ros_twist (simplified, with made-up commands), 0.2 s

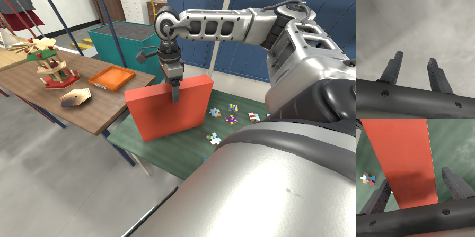R 401 -268 255, 0 0 -100, 94 -34 0, 88. L 410 400 345, 0 0 -100, -93 38 0, 44. Base. Head -40 51. Camera 99 -49 546, 48 -40 -78, -64 -77 0

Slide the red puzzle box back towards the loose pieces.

right_twist: {linear: {x: 0.002, y: 0.001, z: -0.100}, angular: {x: -0.01, y: 0.01, z: -0.04}}
right_gripper: {position: 0.085}
left_twist: {linear: {x: 0.000, y: 0.000, z: 0.000}, angular: {x: 0.00, y: 0.00, z: 0.00}}
left_gripper: {position: 0.044}
cmd_vel: {linear: {x: 0.000, y: 0.000}, angular: {z: 0.00}}
head: {pan: 0.00, tilt: 0.00}
